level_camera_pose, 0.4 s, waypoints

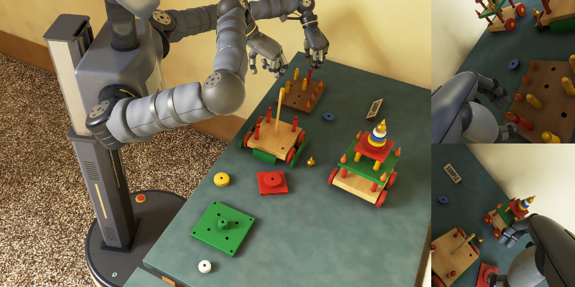R 147 761 1042, 0 100 0, 99 0 -15, 48, tips 15 16 124, 23 78 125, 6 79 125, -10 40 66, -21 39 59. L 371 993 1407, 4 99 -10, -38 11 92, 28, tips 15 -25 124, 24 -68 126, 7 -68 126, -10 -40 66, -22 -39 59. Base. Camera 1101, 0 71 70, 100 0 0
R537690510500600500599500485048t500500500i500500500m500500500r500500500l500500500 L593748602504599490462511592028t500500500i500500500m500500500r500500500l500500500 B500500500

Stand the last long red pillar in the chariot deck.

Rt500501500m500499500 L593752602504599490462511592018t500496501i500506500m500506500
